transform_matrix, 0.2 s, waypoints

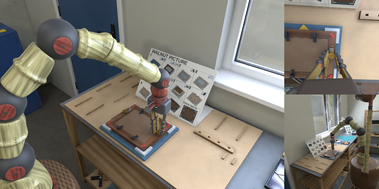R 574 -181 855, 0 -1 -100, 7 -100 1, 22. Camera -37 -628 1597, 61 54 -58, 66 -75 -2
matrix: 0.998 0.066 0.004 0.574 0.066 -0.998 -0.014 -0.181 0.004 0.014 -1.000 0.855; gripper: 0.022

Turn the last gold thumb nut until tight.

matrix: 1.000 -0.013 0.002 0.575 -0.013 -1.000 -0.014 -0.181 0.003 0.014 -1.000 0.855; gripper: 0.037
